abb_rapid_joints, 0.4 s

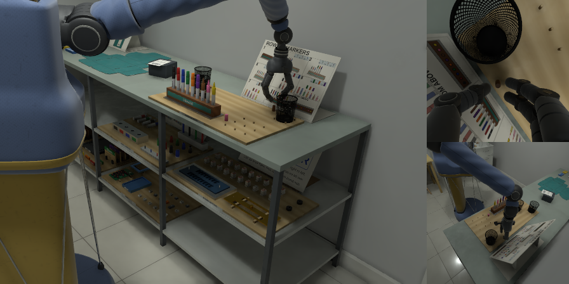R joints 14 114 -44 90 -61 23 -6, 400 -956 884, -1 0 -100, 0 100 0, 26, tips 0 -25 177, 15 23 178, -15 23 178. Torso joints 610. Base. Camera -1261 -479 1462, 90 -11 -43, -11 -99 4
MoveAbsJ [14.0,113.6,-44.2,89.8,-61.4,22.7,-6.4], vmax, fine, tool0;
g_MoveTo 25.5;
Set_thumb [0.0,-24.8,177.0];
Set_index [15.2,23.2,178.3];
Set_middle [-15.2,23.3,178.3];
Set_torso [609.7];
Set_base [0.0,0.0,0.0];

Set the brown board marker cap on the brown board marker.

MoveAbsJ [13.9,113.0,-44.5,89.7,-60.9,22.1,-6.3], vmax, fine, tool0;
g_MoveTo 26.0;
Set_thumb [0.0,-24.4,176.9];
Set_index [15.2,23.0,178.1];
Set_middle [-15.2,23.2,178.3];
